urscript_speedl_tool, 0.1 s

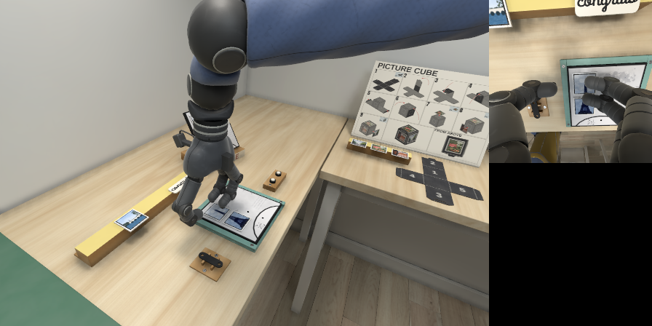R -52 376 413, -3 100 0, 57 2 82, 40, tips 0 -32 159, 15 31 160, -15 31 160. Base. Camera 415, 4 52 85, 100 -7 0

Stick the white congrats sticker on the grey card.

speedl(in_tool([0.043, 0.004, -0.045, 0.15, 0.24, 0.73]), a=5)
rq_move(205)
set_thumb([0.000, 0.000, 0.000])
set_index([0.000, 0.000, 0.000])
set_middle([0.000, 0.000, 0.000])
set_base([0.000, 0.000, 0.00])
